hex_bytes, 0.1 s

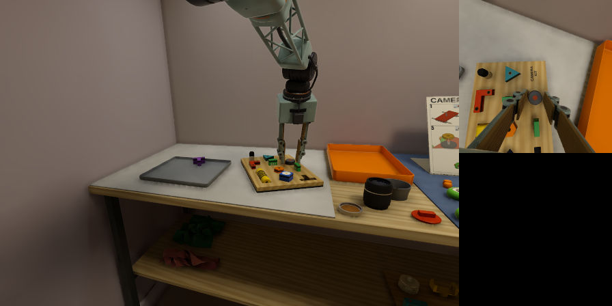R 226 278 853, 2 95 30, 100 0 -7, 47. Base. Camera 327, -1 29 96, 100 4 0

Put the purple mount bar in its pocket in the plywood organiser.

800800800800800800B54800800800
